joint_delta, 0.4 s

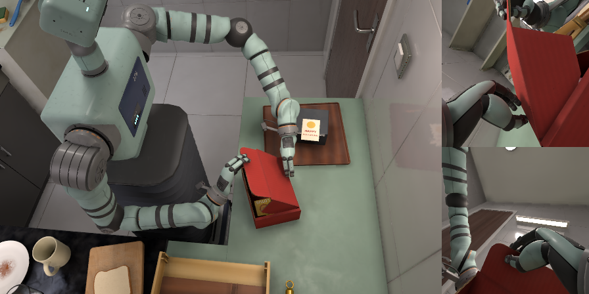R joints -12 4 -10 112 141 -50 -96, 378 -74 1025, 65 75 -14, 13 7 99, 0, tips 16 34 103, 22 46 106, 4 42 104. L joints 74 31 -101 69 8 28 48, 506 -33 897, 13 -45 -88, -9 88 -46, 19, tips 12 -23 105, 17 -55 105, 3 -55 105. Torso joints 327. Base. Camera 472 -558 1873, -17 52 -84, 98 13 -12

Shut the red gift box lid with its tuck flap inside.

R521445538376648307417500t498518492i495482492m499495497 L500494498490498506501499t501500499i501500501m500500500 B500500500
